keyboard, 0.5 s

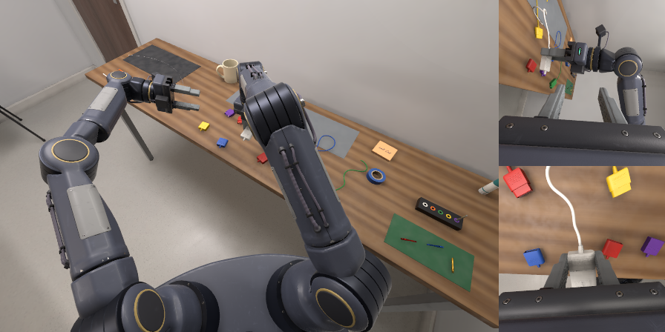R 7 596 585, 2 100 -1, 89 -2 -46, 38. L -172 455 572, 98 21 -3, 21 -98 -3, 50. Camera 709, 0 82 57, 100 0 0

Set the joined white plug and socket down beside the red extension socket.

R> a29 f80 s11 x11 L> d58 r7 w12 i1 e1 j7
